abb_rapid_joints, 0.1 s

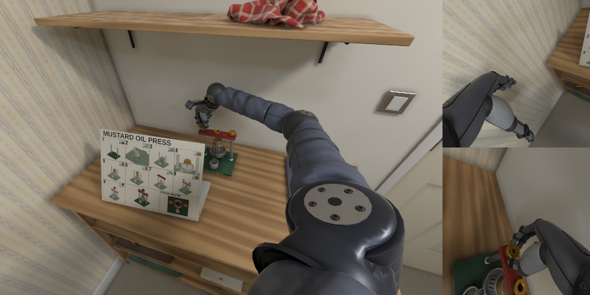R joints 64 62 -61 70 63 -57 24, 643 -515 193, 0 0 -100, 96 -27 0, 23, tips 13 27 124, 24 65 125, 6 65 124, -9 40 59, -21 40 53. L joints 88 51 -55 105 68 -98 45, 555 253 428, 0 0 -100, -100 0 0, 96, tips 15 12 123, 21 -106 124, 4 -106 125, -13 -107 122, -28 -104 102. Torso joints 799. Base. Head -47 41. Camera 106 -62 669, 51 -55 -66, -73 -68 0
T_ROB_R: MoveAbsJ [64.5,61.8,-61.0,69.7,62.7,-57.4,24.0], vmax, fine, tool0;
T_ROB_R: g_MoveTo 23.2;
T_ROB_R: Set_thumb [13.0,26.9,124.1];
T_ROB_R: Set_index [24.1,65.5,125.2];
T_ROB_R: Set_middle [6.3,64.7,124.4];
T_ROB_R: Set_ring [-9.5,39.8,58.7];
T_ROB_R: Set_little [-21.1,39.7,52.9];
T_ROB_L: MoveAbsJ [88.4,51.4,-55.4,105.0,68.4,-98.1,45.0], vmax, fine, tool0;
T_ROB_L: g_MoveTo 96.0;
T_ROB_L: Set_thumb [15.1,12.0,123.1];
T_ROB_L: Set_index [21.1,-105.7,124.2];
T_ROB_L: Set_middle [4.0,-106.2,125.3];
T_ROB_L: Set_ring [-12.5,-106.9,121.5];
T_ROB_L: Set_little [-28.1,-104.4,102.2];
Set_torso [799.1];
Set_base [0.0,0.0,0.0];
Set_head [-47.0,41.0];

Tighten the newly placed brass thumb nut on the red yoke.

T_ROB_R: MoveAbsJ [65.9,57.9,-62.3,71.4,46.7,-69.3,54.5], vmax, fine, tool0;
T_ROB_R: g_MoveTo 8.1;
T_ROB_R: Set_thumb [17.8,46.8,118.1];
T_ROB_R: Set_index [22.5,56.3,122.6];
T_ROB_R: Set_middle [6.3,57.8,121.5];
T_ROB_R: Set_ring [-9.5,40.8,57.1];
T_ROB_R: Set_little [-20.9,40.3,52.3];
T_ROB_L: MoveAbsJ [88.3,51.3,-55.5,104.8,68.3,-98.0,44.8], vmax, fine, tool0;
Set_head [-46.9,41.0];
